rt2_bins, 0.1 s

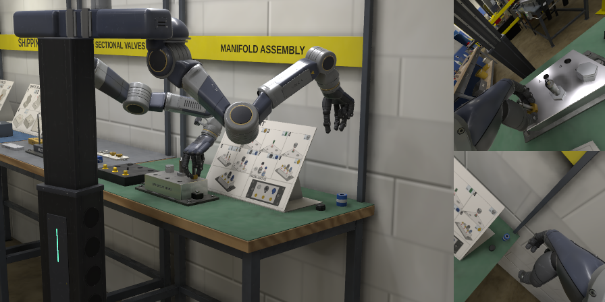R 403 -589 290, 0 0 -100, 99 -10 0, 49, tips 15 15 124, 24 79 125, 6 79 125, -10 40 66, -21 39 60. L 399 -70 85, 0 0 -100, 96 -28 0, 19, tips 15 -30 124, 24 -63 125, 6 -65 125, -10 -43 56, -22 -42 51. Base. Camera -1381 -1355 571, 83 53 -18, 54 -84 0

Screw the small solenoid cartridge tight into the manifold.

0 128 128 128 128 128 128 124 128 128 128 128 128 128 128 128 128 128 128 128 128 128 128 128 128 128 128 128 129 241 128 133 129 128 126 128 128 125 129 128 128 128 128 128 128 128 128 128
